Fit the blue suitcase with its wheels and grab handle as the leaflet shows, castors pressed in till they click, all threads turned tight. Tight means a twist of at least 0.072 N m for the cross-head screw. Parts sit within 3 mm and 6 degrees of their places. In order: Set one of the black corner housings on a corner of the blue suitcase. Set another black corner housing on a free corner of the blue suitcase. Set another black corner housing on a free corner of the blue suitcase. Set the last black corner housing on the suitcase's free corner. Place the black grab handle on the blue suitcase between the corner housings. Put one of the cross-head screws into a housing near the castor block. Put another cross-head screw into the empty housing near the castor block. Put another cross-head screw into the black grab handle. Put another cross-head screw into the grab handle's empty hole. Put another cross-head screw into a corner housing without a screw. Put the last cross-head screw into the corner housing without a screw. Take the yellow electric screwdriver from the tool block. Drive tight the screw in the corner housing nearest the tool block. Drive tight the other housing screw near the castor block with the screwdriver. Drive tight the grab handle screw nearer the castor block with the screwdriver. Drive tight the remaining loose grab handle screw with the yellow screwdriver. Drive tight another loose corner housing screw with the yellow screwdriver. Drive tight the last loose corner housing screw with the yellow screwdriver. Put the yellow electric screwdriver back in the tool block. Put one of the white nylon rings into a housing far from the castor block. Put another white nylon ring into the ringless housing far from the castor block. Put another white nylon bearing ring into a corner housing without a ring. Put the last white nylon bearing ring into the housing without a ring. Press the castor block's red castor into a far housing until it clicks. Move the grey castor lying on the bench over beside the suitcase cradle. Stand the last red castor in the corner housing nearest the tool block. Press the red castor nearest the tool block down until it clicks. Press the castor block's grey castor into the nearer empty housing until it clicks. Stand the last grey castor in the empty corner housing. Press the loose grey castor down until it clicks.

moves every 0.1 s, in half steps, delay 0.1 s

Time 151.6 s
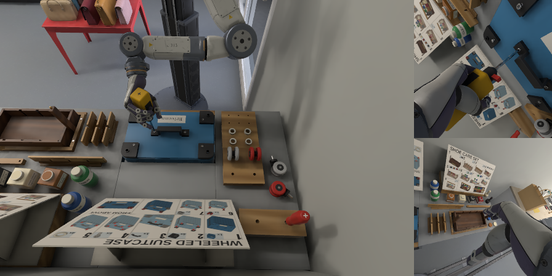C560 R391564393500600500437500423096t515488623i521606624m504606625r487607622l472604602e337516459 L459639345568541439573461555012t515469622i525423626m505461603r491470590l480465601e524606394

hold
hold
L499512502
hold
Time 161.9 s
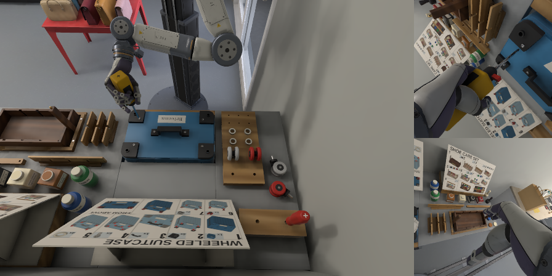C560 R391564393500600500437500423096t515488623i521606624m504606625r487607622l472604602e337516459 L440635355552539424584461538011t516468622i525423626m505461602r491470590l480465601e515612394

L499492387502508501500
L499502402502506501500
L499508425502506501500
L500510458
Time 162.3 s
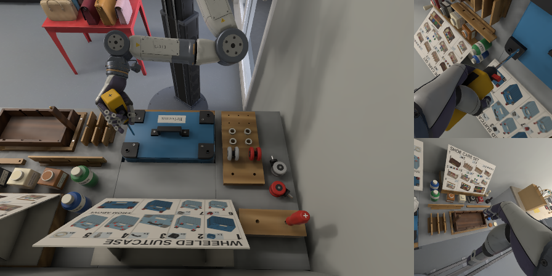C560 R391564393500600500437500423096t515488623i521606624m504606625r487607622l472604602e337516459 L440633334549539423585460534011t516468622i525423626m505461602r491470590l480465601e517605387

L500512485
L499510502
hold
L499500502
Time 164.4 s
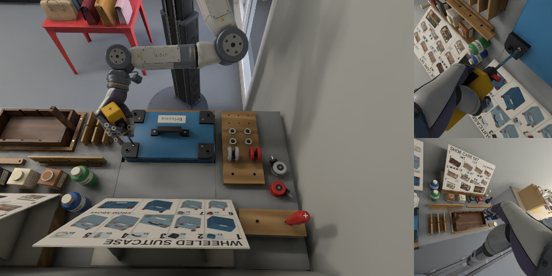C560 R391564393500600500437500423096t515488623i521606624m504606625r487607622l472604602e337516459 L439638328548540421586461533011t516468622i525423626m505461602r491470590l480465601e517606387

Le499500497
hold
hold
hold
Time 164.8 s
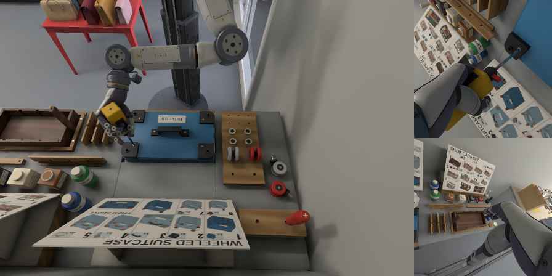C560 R391564394500600500437500423096t515488623i521606624m504606625r487607622l472604602e337516459 L439638328548540422586461533011t516468622i525423626m505461602r491470590l480465601e517605386

L500512500
hold
hold
hold
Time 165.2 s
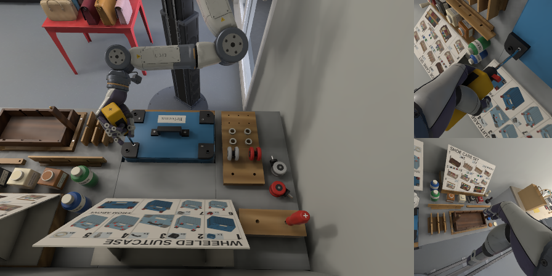C560 R391564394500600500437500423096t515488623i521606624m504606625r487607622l472604602e337516459 L439638328548540422586461533011t516468622i525423626m505461602r491470590l480465601e517605386

L500512500
hold
hold
hold
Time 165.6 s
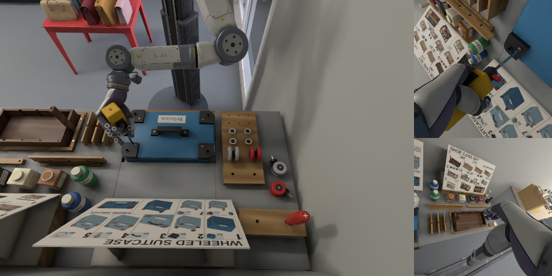C560 R391564394500600500437500423096t515488623i521606624m504606625r487607622l472604602e337516459 L439638328548540422586461533011t516468622i525423626m505461602r491470590l480465601e517605386

L500512500
hold
hold
L500512500
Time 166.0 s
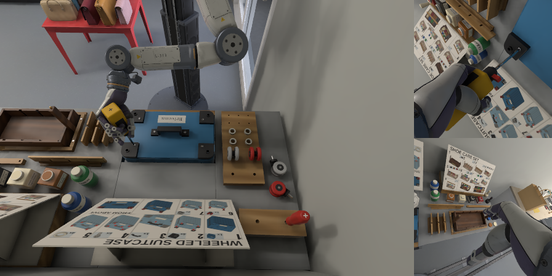C560 R391564394500600500437500423096t515488623i521606624m504606625r487607622l472604602e337516459 L439638328548540422586461533011t516468622i525423626m505461602r491470590l480465601e517605386

hold
hold
hold
hold
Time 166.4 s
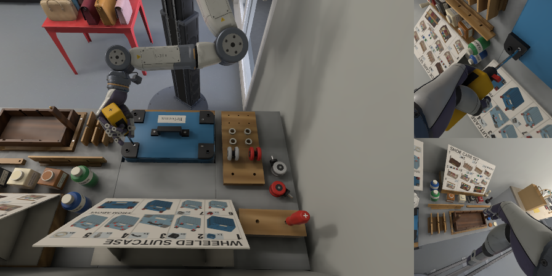C560 R391564394500600500437500423096t515488623i521606624m504606625r487607622l472604602e337516459 L439639328548540422586461533011t516468622i525423626m505461602r491470590l480465601e517605386

hold
hold
hold
hold
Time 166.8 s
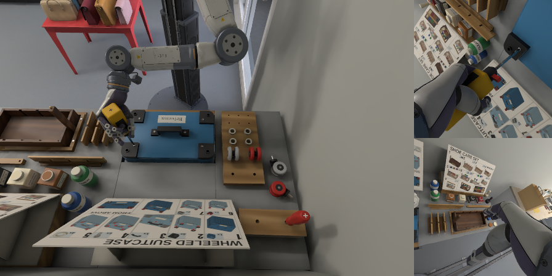C560 R391564393500600500437500423096t515488623i521606624m504606625r487607622l472604602e337516459 L439639328548540422586461533011t516468622i525423626m505461602r491470590l480465601e517605387

hold
hold
hold
hold
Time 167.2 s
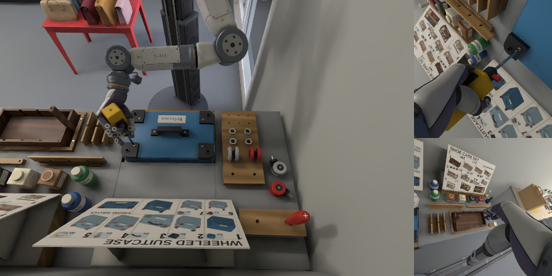C560 R391564393500600500437500423096t515488623i521606624m504606625r487607622l472604602e337516459 L439639328548540422586461533011t516468622i525423626m505461602r491470590l480465601e517605387

hold
hold
L500510500
hold
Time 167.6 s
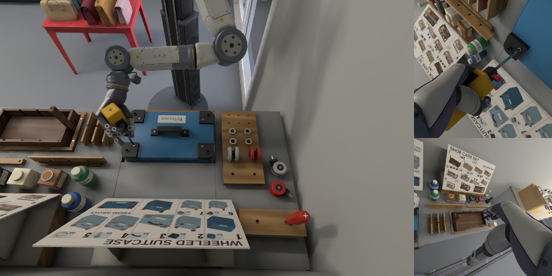C560 R391564394500600500437500423096t515488623i521606624m504606625r487607622l472604602e337516459 L439639328549540423585461534011t516468622i525423626m505462602r491470590l480465601e516606387

L500506500
L500500500
L500496500500502500500
L500494500498498499500
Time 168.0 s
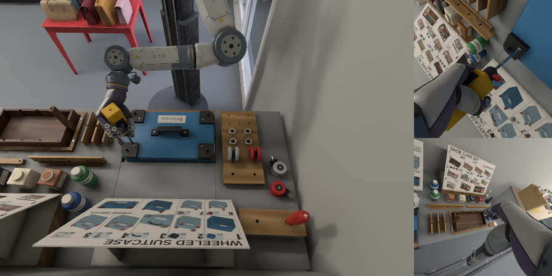C560 R391564393500600500437500423096t515488623i521606624m504606625r487607622l472604602e337516459 L439639328550540423585461535011t516468622i525423626m505462602r491470590l480465601e516606387

L502492501497496501500
L502492501499494502500
L502490501499494502500
L501492503
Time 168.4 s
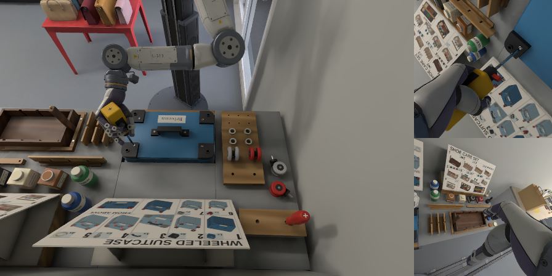C560 R391564393500600500437500423096t515488623i521606624m504606625r487607622l472604602e337516459 L440638328553539425584461539011t516468622i525423626m505462602r491470590l480465601e515607387

hold
hold
hold
L499496502
L505488498502498501500
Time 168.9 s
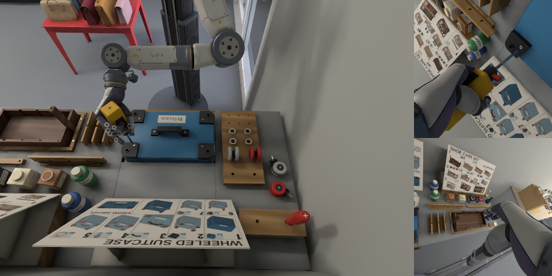C560 R391564393500600500437500423096t515488623i521606624m504606625r487607622l472604602e337516459 L440637329554539425583461539011t516468622i525423626m505462602r491470590l480465601e514607387

L533468480502490501500
L567448460500482500500
L591444447500476500500
L598452444502474501500
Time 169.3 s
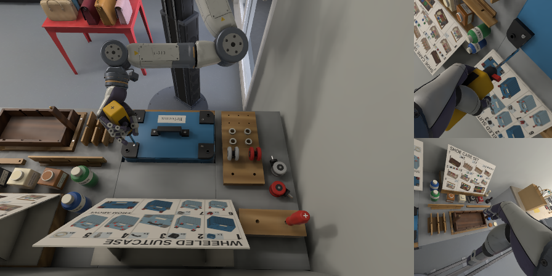C560 R391564393500600500437500423096t515488623i521606624m504606625r487607622l472604602e337516459 L447631325558539429580461545011t516468622i525423626m505462602r491470590l480465601e518603385

L607466439502472501500
L607480439500472500500
L611490437500472500500
L611496437500472500500
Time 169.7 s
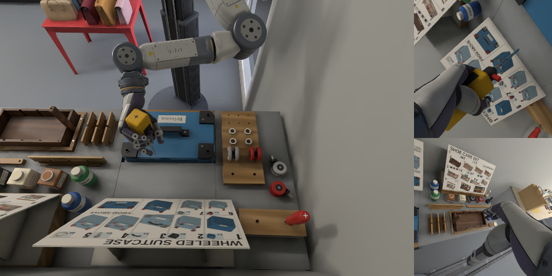C560 R391564393500600500437500423096t515488623i521606624m504606625r487607622l472604602e337516459 L469624313571539441571461559011t516468622i525423626m505462602r491470590l480465601e527593384

L613498437500472500500
L610498438500474500500
L611498437500474500500
L608498438500474500500e510472493
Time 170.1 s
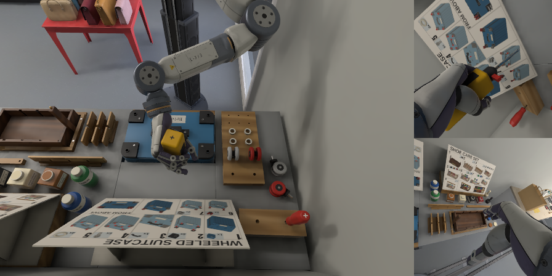C560 R391564393500600500437500423096t515488623i521606624m504606625r487607622l472604602e337516459 L489624302580539455559461570011t516468622i525423626m505462602r491470590l480465601e533586384

L609498436502474501500e503480493
L609498436499476502500
L611500437499474502500
L610498438500474500500
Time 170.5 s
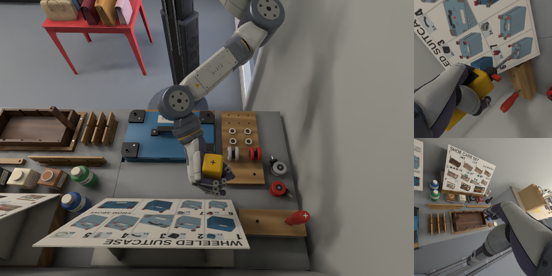C560 R391564393500600500437500423096t515488623i521606624m504606625r487607622l472604602e337516459 L515624287588539473543460581011t516468622i525423626m505462602r491470590l480465601e534582383

L612498435500474500500
L605500439500476500500
L588510448500480500500
L561520462500484500500
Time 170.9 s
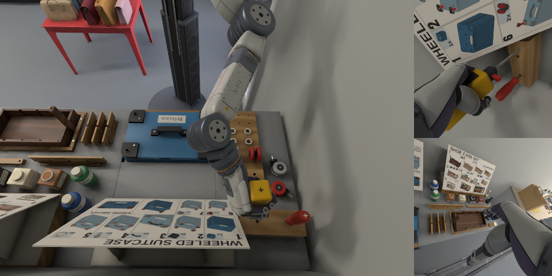C560 R391564393500600500437500423096t515488623i521606624m504606625r487607622l472604602e337516459 L539624275591539490527460588011t516468622i525423626m505462602r491470590l480465601e526584377

L530518478
L510506492498498499500
L499500497
hold
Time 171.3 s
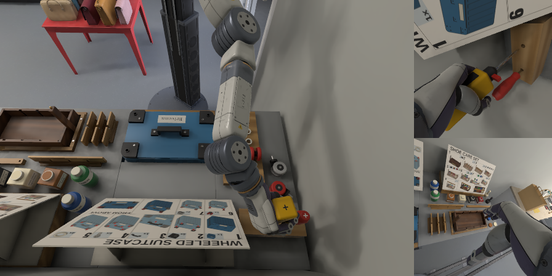C560 R391564393500600500437500423096t515488623i521606624m504606625r487607622l472604602e337516459 L548627270592539498519460590011t516468622i525423626m505462602r491470590l480465601e518584372

hold
hold
L498504504499502502500
L499510506498502504500
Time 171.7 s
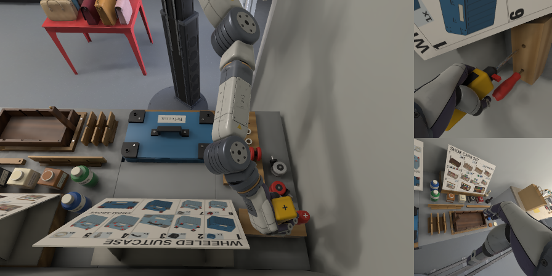C560 R391564393500600500437500423096t515488623i521606624m504606625r487607622l472604602e337516459 L548627270592539497520460590011t516468622i525423626m505462602r491470590l480465601e517585372

L499514506
L500518504
L499518502
L498512499
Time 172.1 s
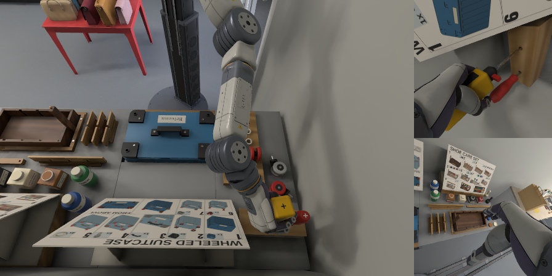C560 R391564393500600500437500423096t515488623i521606624m504606625r487607622l472604602e337516459 L548630271592540496521461590011t516468622i525423626m505462602r491470590l480465601e518586373

L498504499
hold
L499498502
hold
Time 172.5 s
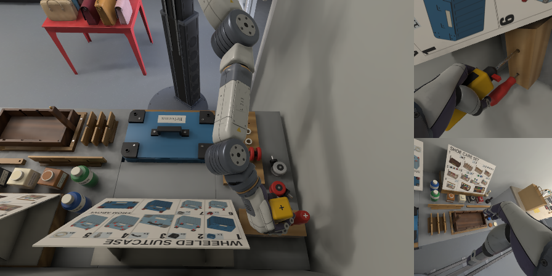C560 R391564393500600500437500423096t515488623i521606624m504606625r487607622l472604602e337516459 L548632270592540496521461590011t516468622i525423626m505462602r491470590l480465601e517586373

hold
L500522500
L499544502
L497554501
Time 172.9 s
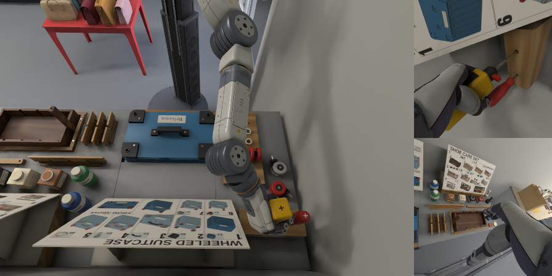C560 R391564393500600500437500423096t515488623i521606624m504606625r487607622l472604602e337516459 L548635271592540496521461590011t516468622i525423626m505462602r491470590l480465601e517587373

L498544499
L498536499
L499528502
L499516502
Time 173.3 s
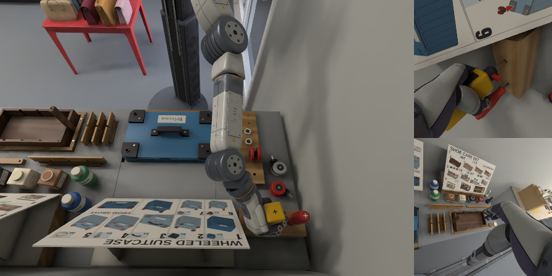C560 R391564393500600500437500423096t515488623i521606624m504606625r487607622l472604602e337516459 L548645270592540496521461590011t516468622i525423626m505462602r491470590l480465601e511589371

hold
hold
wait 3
L499496502
hold
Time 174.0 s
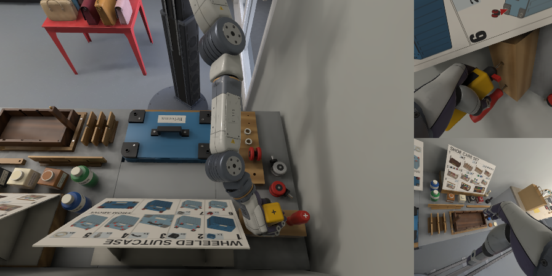C560 R391564393500600500437500423096t515488623i521606624m504606625r487607622l472604602e337516459 L548646271592540496521461590011t516468622i525423626m505462602r491470590l480465601e509590371

hold
hold
Lt500482495i499506500m500504496r501504495l501500500
L498498499t499500500i500501500m500501500r500501500l500501500
Lt500502500i500498500m500499500r500499501l500498500
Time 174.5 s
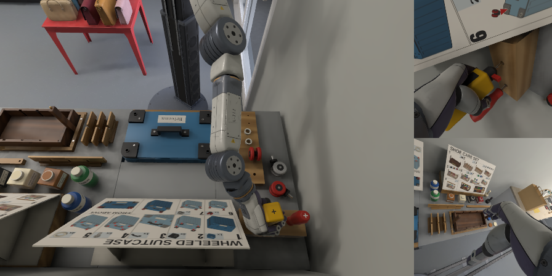C560 R391564393500600500437500423096t515488623i521606624m504606625r487607622l472604602e337516459 L548646271592540496521461590011t516468622i525423626m505462602r491470590l480465601e510590371

Lt500503500i500496500m500497501r499497501l500496501
L497498501t499510501i499491500m500480510r498483513l499484505
L496498500t498527501i499478499m500458518r497453526l498467509
L496498500t498532500i496478498m499449518r497437524l497450505
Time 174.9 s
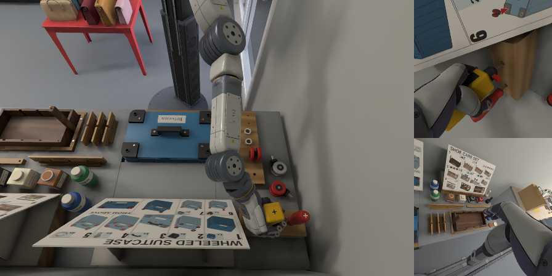C560 R391564393500600500437500423096t515488623i521606624m504606625r487607622l472604602e337516459 L548646271592540496521461590024t517475623i525417626m505456606r490465595l478460603e509590371

L496500500t499521500i496488499m499473509r499460514l497460501
L497502501t500506500i497503500m499485503r500479503l498478498
Lt500497500i499509501m500496501r500496501l498490497
L500502500i500508501m500495502
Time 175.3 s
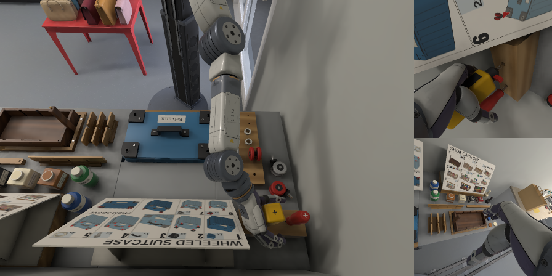C560 R391564393500600500437500423096t515488623i521606624m504606625r487607622l472604602e337516459 L547646271591540496521461590082t515503624i521399625m504413624r488410621l474411609e509590371

Lm500497501r500498500l499496499
Lr500499500
hold
hold
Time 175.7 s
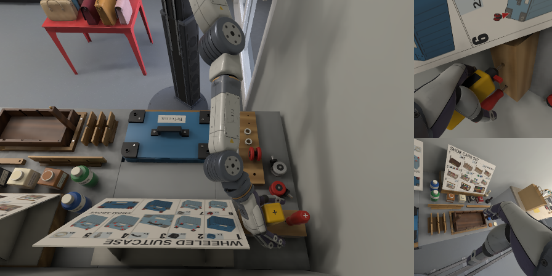C560 R391564393500600500437500423096t515488623i521606624m504606625r487607622l472604602e337516459 L547646271591540496521461590077t515499624i521407626m504407625r488407621l473407608e509590371

L500500500
hold
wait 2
L500480500
L500458500
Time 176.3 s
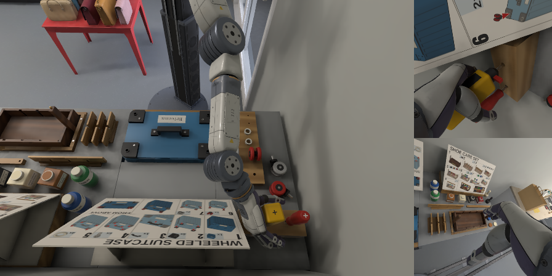C560 R391564393500600500437500423096t515488623i521606624m504606625r487607622l472604602e337516459 L546646271591540496521461590077t515499624i521407626m504407625r488407621l473405607e509590371

L500444500
L500444500
L498444499
L498446499
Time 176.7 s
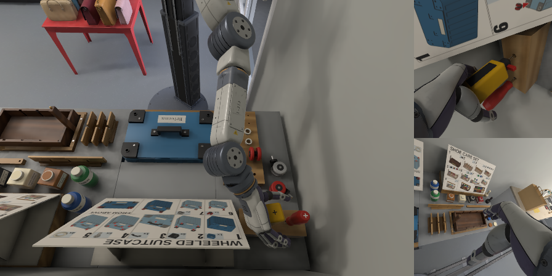C560 R391564393500600500437500423096t515488623i521606624m504606625r487607622l472604602e337516459 L546635270591540496521462590077t515499624i521407626m504407625r488407621l473405607e515588373

L498446499
L498442499
L498432499
L498422504
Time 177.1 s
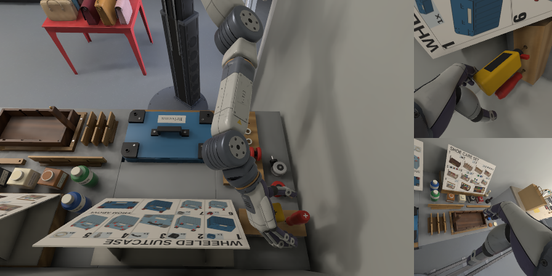C560 R391564393500600500437500423096t515488623i521606624m504606625r487607622l472604602e337516459 L546623270591540496521461590077t515499624i521407626m504407625r488407621l473405607e520584373

L494420522
L491430544
L488462559e566464533
L488490559
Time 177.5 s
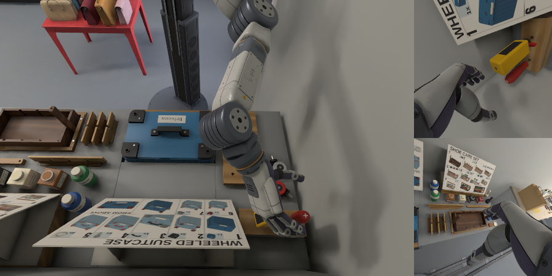C560 R391564393500600500437500423096t515488623i521606624m504606625r487607622l472604602e337516459 L544608276591540495521462590077t515499624i521407626m504407625r488407621l473405607e528579376

L491506538
L496506514
hold
hold
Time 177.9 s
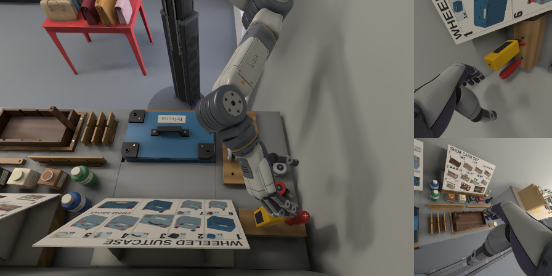C560 R391564393500600500437500423096t515488623i521606624m504606625r487607622l472604602e337516459 L543608283591540496521462590077t515499624i521407626m504407625r488407621l473405607e536574381

hold
Lt500501501i499499500
Lt500503501i498496500m500513497r500507500l500501501
Lt500508500i496492499m500536483r500532491l501518503
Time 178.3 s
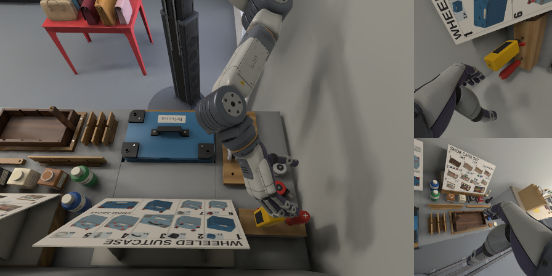C560 R391564393500600500437500423096t515488623i521606624m504606625r487607622l472604602e337516459 L543608283591540496521461590078t515500624i521406626m504407625r488407621l473405607e536574380

Lt500510499i495490498m501544463r502550468l506546493
Lt500509498i496492498m502535458r502543451l507555467
Lt500506499m502516469r502522458l504535453
Lr501505477l501512463
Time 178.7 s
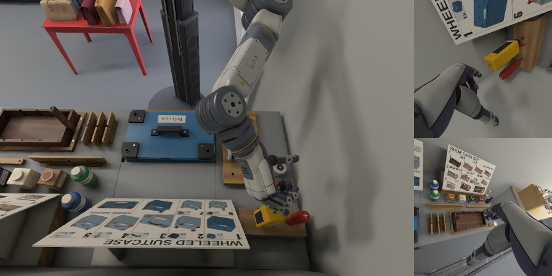C560 R391564393500600500437500423096t515488623i521606624m504606625r487607622l472604602e337516459 L543608282591540496521461590071t515510623i516395624m505454586r489458583l478459590e536574380

Lm501502493l499499481
Lm500500495l501500496
Lr500500496l501499496
hold
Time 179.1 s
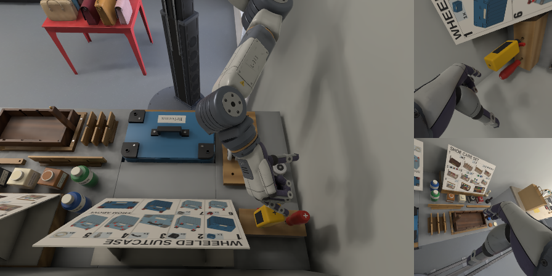C560 R391564393500600500437500423096t515488623i521606624m504606625r487607622l472604602e337516459 L543608282591540496521461590072t515512623i515394624m506457575r490460570l478462562e536574380

L499500502t500494501i499506501
L496510522501492507500t500484501i499518498l500500499
L490524550501480518500t500484500i500517497
L484534572498472528500t500487495i500515490
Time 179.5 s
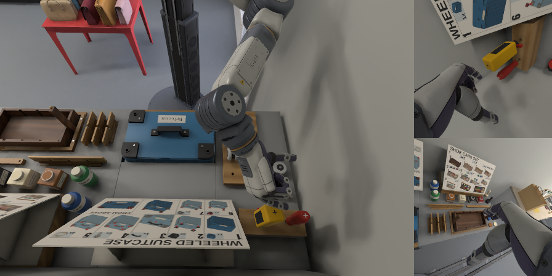C560 R391564393500600500437500423096t515488623i521606624m504606625r487607622l472604602e337516459 L542610286590544500519462590056t515502624i515407624m506456574r490460566l479461560e536574381

L482538582497470531500t500489489i501513485
L483540585497468531500t501489484i501511487
L481542584495468531500t501490487i501503493e529518542
L481542584494466532500t500495492i500502498
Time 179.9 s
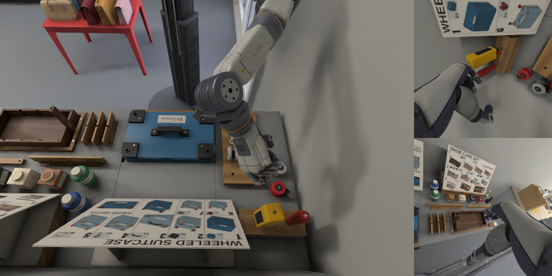C560 R391564393500600500437500423096t515488623i521606624m504606625r487607622l472604602e337516459 L539617300579560514509467594034t516488615i516423610m506456574r490460566l479461559e544569387

L484544592491464533500t500497497i500502500
L484546601487462534500
L484550607485460533500t500497500i501504499m500500499r500500499
L482550606483460532500t500498500i500501500m500500501r500499500
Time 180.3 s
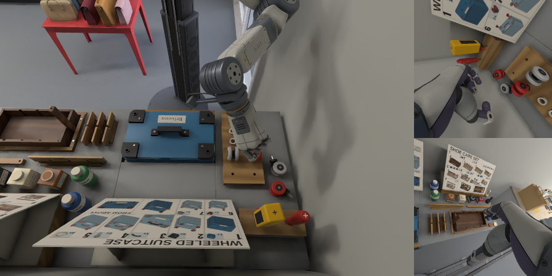C560 R391564393500600500437500423096t515488623i521606624m504606625r487607622l472604602e337516459 L534628322554580527490475596026t516482607i516426608m506456574r490460566l479461559e548584401

L481558604479460532500m500500501
L483568598477460531500i500499500
L488582583475460530500i500499500
L491596568471460529500m500500499e460566620
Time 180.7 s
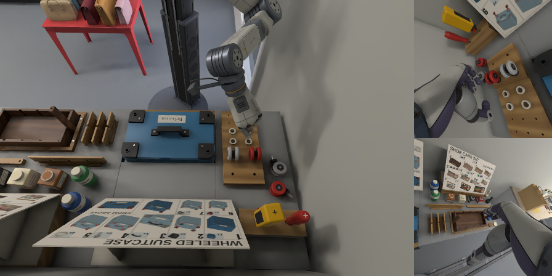C560 R391564393500600500437500423096t515488623i521606624m504606625r487607622l472604602e337516459 L529642343527593524467485593024t516480607i516426608m506456575r490459566l479461559e546602425

L493606554469460525500e450560613
L493610543470462522500e438554601
L495600535475468517500e435546584
L495578526479474512500e444532564
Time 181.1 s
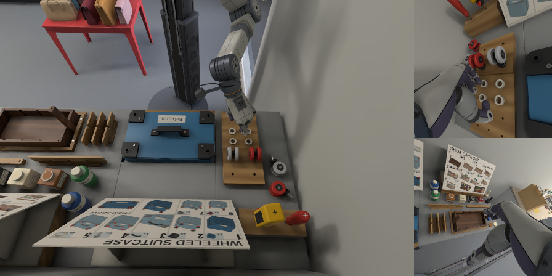C560 R391564393500600500437500423096t515488623i521606624m504606625r487607622l472604602e337516459 L527664353505600508444496583024t516480607i516426608m506456574r490459566l479461559e536615448

L497544516486484507500
L497518505
hold
hold
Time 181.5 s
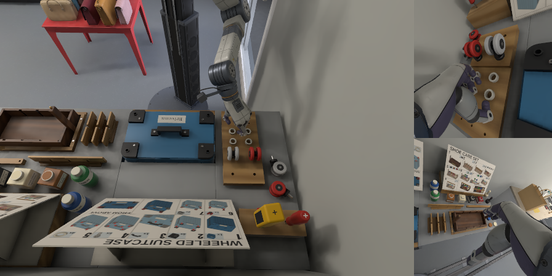C560 R391564393500600500437500423096t515488623i521606624m504606625r487607622l472604602e337516459 L526671356500600500436500577024t516480607i516426608m506456574r490459566l479461559e528619457

hold
L500514500
L500526500
L502530501
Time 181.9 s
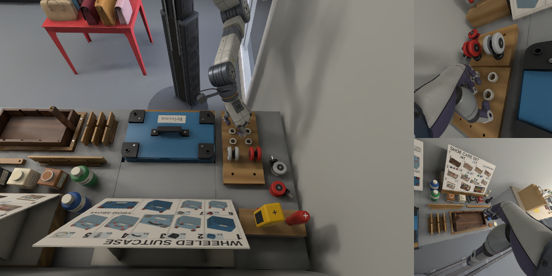C560 R391564393500600500437500423096t515488623i521606624m504606625r487607622l472604602e337516459 L526673356500600500436500577024t516480607i516426608m506456574r490459566l479461559e528620457

L500522500
L500516500
L500512500
hold
